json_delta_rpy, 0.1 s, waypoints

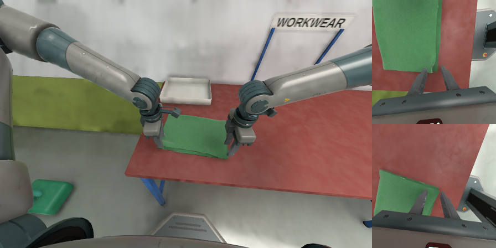R 431 -151 68, 2 0 -100, -100 -8 -2, 44. L 449 145 66, 11 0 -99, -99 -9 -11, 46. Base. Head 5 47. Camera 134 7 521, 68 6 -73, 8 -100 0

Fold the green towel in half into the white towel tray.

{"right": {"position": {"x": 30.7, "y": -7.4, "z": 20.0}, "rotation": {"roll": 0.0, "pitch": 0.6, "yaw": 6.5}, "grip": 0.40}, "left": {"position": {"x": 1.7, "y": -19.9, "z": 20.0}, "rotation": {"roll": -0.3, "pitch": 1.2, "yaw": 4.2}, "grip": 0.37}, "base": {"forward": -0.1, "left": 0.4, "turn_left": 0.0}, "head": {"pan": -0.6, "tilt": -0.1}}
